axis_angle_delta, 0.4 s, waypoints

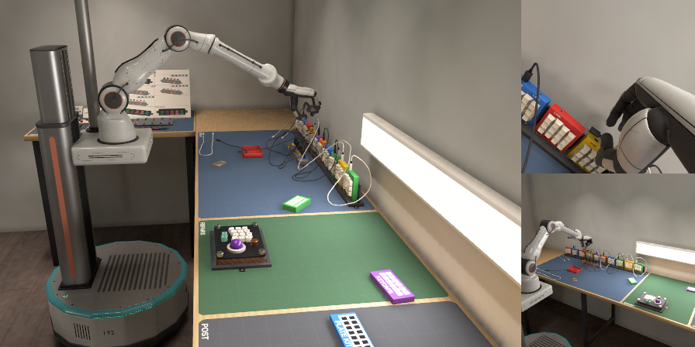R 910 108 151, 31 -1 -95, 94 13 31, 4, tips 24 48 154, 25 86 157, 9 62 105, -14 57 94, -30 56 85. Base. Camera 420 -1955 659, 12 93 -35, 99 -12 1

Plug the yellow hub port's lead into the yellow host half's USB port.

position: 1.8 0.0 -1.6; rotation: 0.60 0.31 -0.74 11.1; gripper: 0.4; thumb: 0.0 0.0 0.0; index: 0.0 -0.1 0.0; middle: 0.0 0.0 0.0; ring: 0.0 0.0 0.0; little: 0.0 0.0 -0.1
base: 0.0 0.0 0.0
